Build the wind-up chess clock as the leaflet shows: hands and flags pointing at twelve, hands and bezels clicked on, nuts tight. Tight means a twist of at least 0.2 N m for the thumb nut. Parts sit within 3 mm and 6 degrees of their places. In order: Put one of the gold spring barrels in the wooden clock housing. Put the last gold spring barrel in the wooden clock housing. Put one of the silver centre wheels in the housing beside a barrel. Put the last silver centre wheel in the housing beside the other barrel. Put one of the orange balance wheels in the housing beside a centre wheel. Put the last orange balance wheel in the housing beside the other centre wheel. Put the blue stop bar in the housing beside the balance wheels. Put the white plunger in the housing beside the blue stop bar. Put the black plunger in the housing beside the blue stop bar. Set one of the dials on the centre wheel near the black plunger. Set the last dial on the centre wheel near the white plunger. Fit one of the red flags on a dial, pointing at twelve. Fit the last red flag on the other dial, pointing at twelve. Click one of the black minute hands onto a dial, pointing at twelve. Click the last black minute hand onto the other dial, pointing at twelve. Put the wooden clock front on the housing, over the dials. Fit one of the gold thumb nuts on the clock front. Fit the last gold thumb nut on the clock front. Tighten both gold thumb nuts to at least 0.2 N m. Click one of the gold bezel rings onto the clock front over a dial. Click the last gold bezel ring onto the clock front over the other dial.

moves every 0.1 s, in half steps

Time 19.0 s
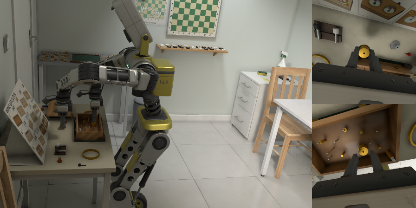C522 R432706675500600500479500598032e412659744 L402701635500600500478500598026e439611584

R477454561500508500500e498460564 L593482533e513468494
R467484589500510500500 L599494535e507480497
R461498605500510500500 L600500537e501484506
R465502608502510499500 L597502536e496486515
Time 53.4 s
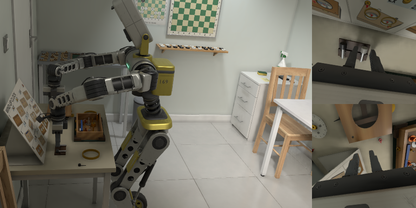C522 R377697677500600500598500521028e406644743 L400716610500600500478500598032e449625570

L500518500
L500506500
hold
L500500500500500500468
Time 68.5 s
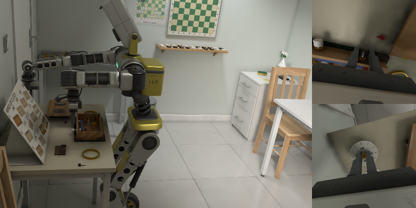C522 R326710722500600500598500521013e393644745 L404714673501600500478501598026e414630609

R507476497 L500474500
R520458491 L501450497501496502500
R548462479 L499436483501480502500
R575478467 L496438467500460500500
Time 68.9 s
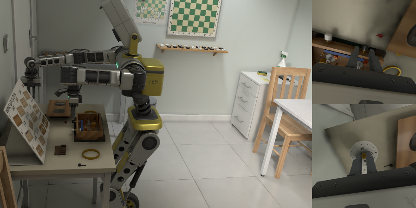C522 R333703719500600501598500521013e395642752 L404704671500600500468500595026e415624606

R591492459 L494458442499440498500e516464443
R599498456 L492480418500430500500e524476426
R599500456 L492494403500426500500e531484418
R599500456499500498500 L492496403500424500500e538486418
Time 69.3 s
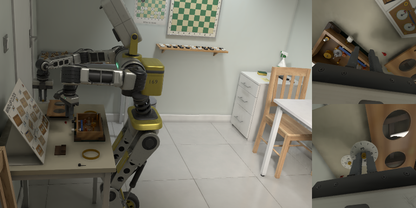C522 R351702711499600501598500521013e400643763 L402699656500600500431500572026e420618591

R599502456 L492496403500424500500
R599502456 L492496403500424500500
R598502454 L492496403499424498500
R596500455 L490496404499424498500
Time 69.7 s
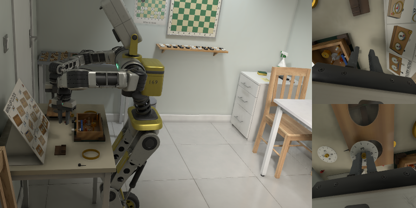C522 R372702701499600500598500521013e403645767 L401698635500600501403500523026e430617574

R597500457499500498500 L490496404500426500500
R597500457 L491496406498428501500e553490448
R598500454 L494496422497440499500
R598502454 L495496445500456500500
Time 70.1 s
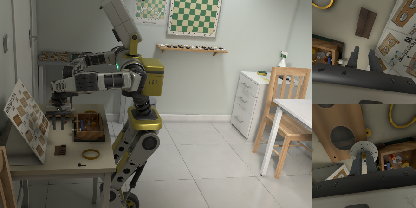C522 R395702691500600500598500521013e402648764 L399697615500600500405500469026e440616563

R596502455 L498500470500476500500
R595500458
R595500458
R591500459
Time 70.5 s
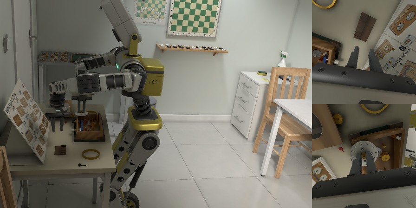C522 R416702682500600500598500521013e399654753 L399697612500600500407500462026e443616561

R573506467
R548510479
R524510489
hold
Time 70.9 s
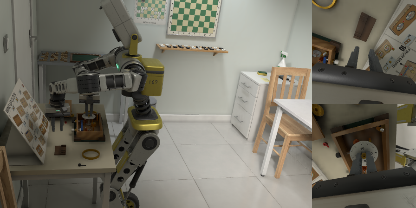C522 R425704678500600500598500521013e399659744 L399697612500600500407500462026e443616562

hold
L499500498
hold
R500504500
R501510502
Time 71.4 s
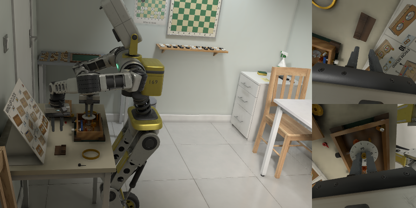C522 R425704678500600500598500521013e399659744 L398697612500600500407500462026e443616561

hold
R501504502
R501508502
R501518502
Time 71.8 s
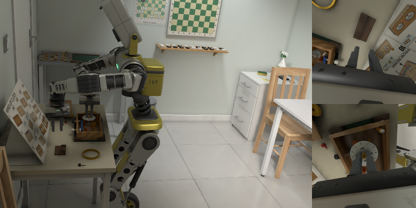C522 R425706678500600500598500521013e400660745 L398697612500600500407500462026e443616561

R500522500
R500522500
R500514500
hold
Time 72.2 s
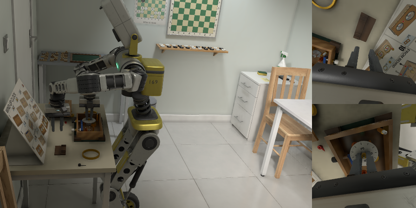C522 R425710678500600500598500521013e401661746 L398697612500600500407500462026e443616561

hold
R498502501500502500510
R498502501500502500507
R500500500500500500500
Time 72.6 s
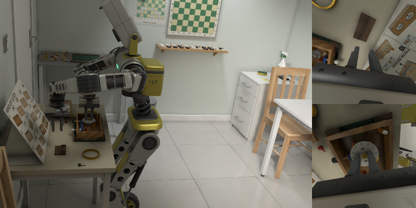C522 R425710678500600500598500521020e401661746 L398697612500600500407500462026e443616561

hold
R500486500
R497462499
R480450504500502500508
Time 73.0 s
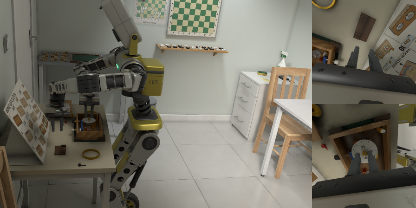C522 R424705678500600500598500521022e400660745 L398697612500600500407500462026e443616561

R445458518500506500500
R413474530500508500500
R399490534500508500500
R395500536500508500500
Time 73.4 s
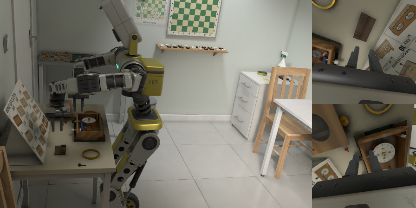C522 R406700684500600500599500515028e399653755 L398697612500600500407500462026e443616561

R393504535500508500500
R391502535500508500500
R392502537501508502500
R394502536501508502500
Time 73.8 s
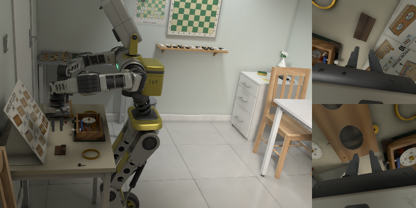C522 R383701692501600500600499509028e401648761 L398697612500600500407500462026e443616561

R393502535501508502500
R391504531499508503500
R391504525499508503500
R390504514500508500500
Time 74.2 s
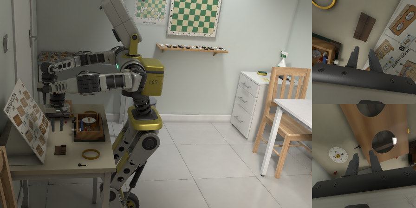C522 R362702698500600500600500504028e399646760 L398697612500600500407500462026e443616561

R389504497500508500500
R395514481501508502500 L500500500
R407532469501508502500
R431546467501506502500
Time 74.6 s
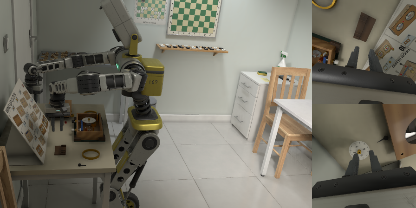C522 R340705695501600500600499498028e393645743 L398697612500600500407500462026e443616562

R462554480502504504500
R487546490502504504500
R498524496
hold
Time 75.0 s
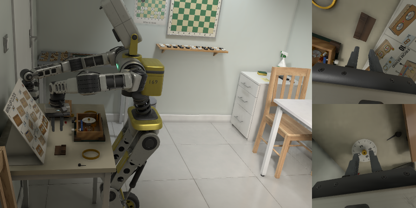C522 R335713693500600500600500495028e393648735 L398697612500600500407500462026e443616562

hold
hold
R500512500
R502524499
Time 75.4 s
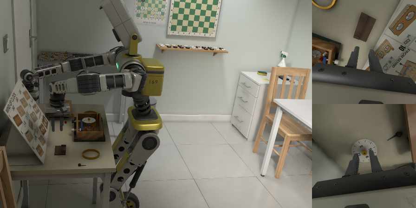C522 R335715693500600500600500495028e393648735 L398697612500600500407500462026e443616561

R501528497
R499522498
R500512500
hold
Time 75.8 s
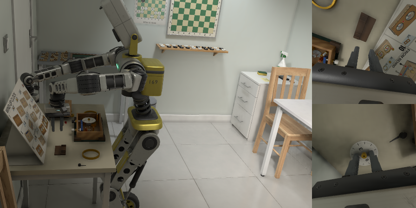C522 R336719692500600500600500495028e394650733 L398697612500600500407500462026e443616561

hold
R500500500
R500500500500500500472
hold
hold
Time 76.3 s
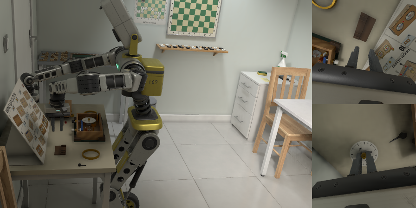C522 R336719692500600500600500495012e394650733 L398697612500600500407500462026e443616561

hold
R500484500
R503458501
R517434508
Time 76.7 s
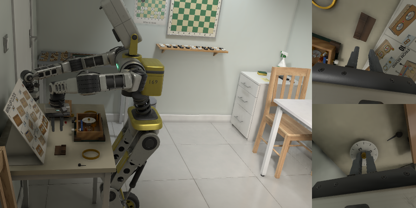C522 R336713692499600500600501495012e393649735 L398697612500600500407500462026e443616561

R539422518
R566436525499500498500
R590468526
R607494509
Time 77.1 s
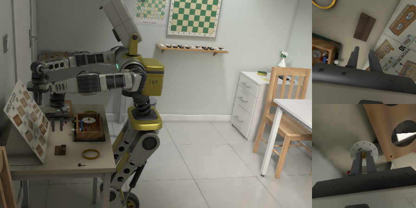C522 R351703697499600500600501495012e396645752 L398697612500600500407500462026e443616561

R609500484
R607500461
R604502447
R599502438499498498500
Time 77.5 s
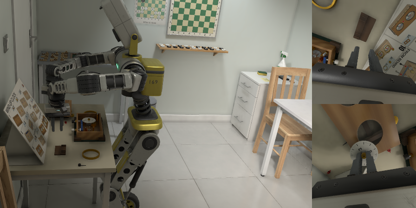C522 R371702690500600500600500495012e399648757 L398697612500600500407500462026e443616561

R597502437
R597500437
R597500437
R596500435
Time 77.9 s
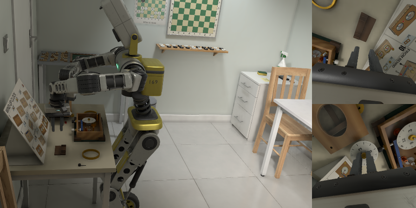C522 R394702675500600500600500496012e397652749 L398697612500600500407500462026e443616562

R594500436
R595500438
R595500438
R595500438e501510414
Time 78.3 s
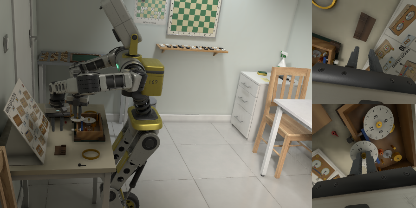C522 R414703662500600500600500496012e396657734 L398697612500600500407500462026e443616562

R595500438e501498410
R581502446e506502421
R557510461
R534512478
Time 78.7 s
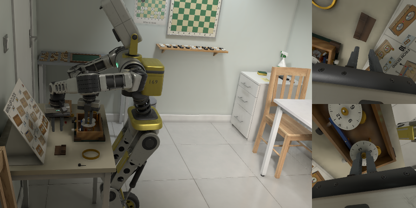C522 R430704652500600500600500496012e398658717 L398697612500600500407500462026e443616562

hold
hold
hold
R500500500
hold
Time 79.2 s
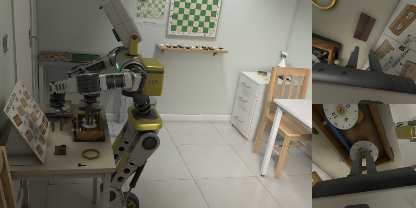C522 R430704652500600500600500496012e398659716 L398697612500600500407500462026e443616562

R502504499500508500500
R502508499500514500500
R500506500501510502500
R500504500501504502500
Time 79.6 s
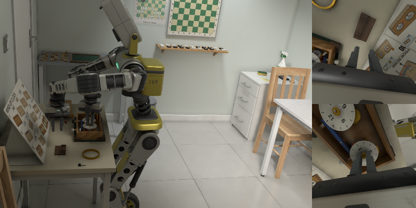C522 R431705651500600500599500490012e399660716 L398697612500600500407500462026e443616562

R500510500
R500520500
R498522501
R500520500
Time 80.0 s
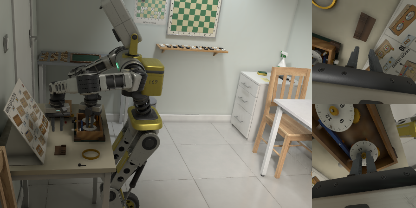C522 R431709652499600500599501489012e399661716 L398697612500600500407500462026e443616562

R500512500
hold
hold
R500502500500500500510
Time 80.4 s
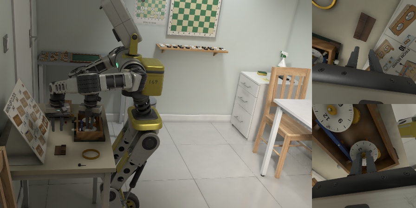C522 R431710651500600500599500489012e400661716 L398697612500600500407500462026e443616562

R500502500500500500507
hold
hold
R500486500
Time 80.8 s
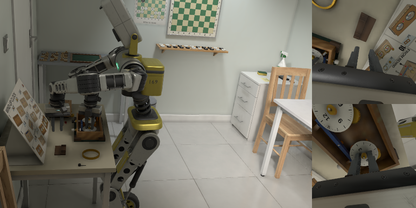C522 R431710652500600500599500489019e400661716 L398697612500600500407500462026e443616562

R500460500498502501500
R481450506494506501500
R448456521487512501500
R421472535484518503500
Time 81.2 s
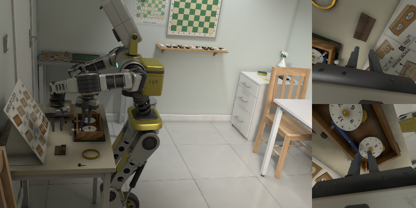C522 R426702653499600495599500485019e397658721 L399697612500600500407500462026e443616561

R409488541484520503500
R402500541482520504500
R398502541483520505500
R399502543483520505500
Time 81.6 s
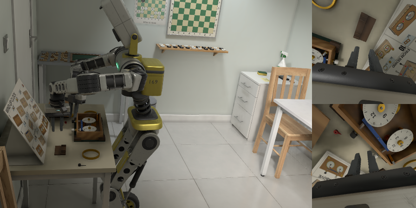C522 R405700662495598483595500470019e397655742 L398697612500600500407500462026e443616561

R401500542483520505500
R401502544484520507500
R400502545484520509500
R399500543484520509500
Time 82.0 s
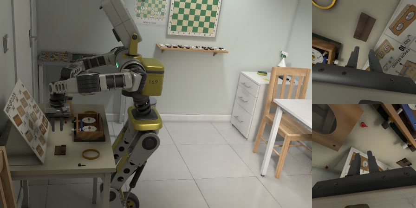C522 R381701673485595471589500455019e401653758 L398697612500600500407500462026e443616561

R399500543483520510500
R399500543483520510500
R398502541485520511500
R395500529485520511500
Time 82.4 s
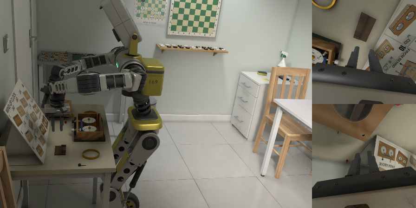C522 R359701681474589463581500442019e405652766 L399697612500600500407500462026e443616561

R391502516485520511500
R390502499486520513500
R393504482486520513500
R409506473488516512500
